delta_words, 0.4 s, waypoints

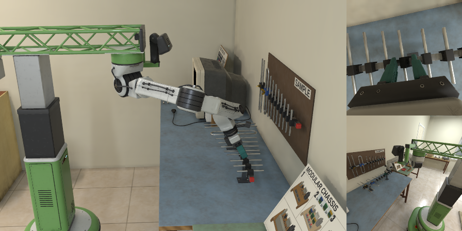R 322 846 1667, 48 88 1, 3 -1 -100, 37. Base. Camera 978, -1 36 93, 100 2 0

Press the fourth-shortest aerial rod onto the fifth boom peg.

R away 6 tipaway 0 close 13 B500500500
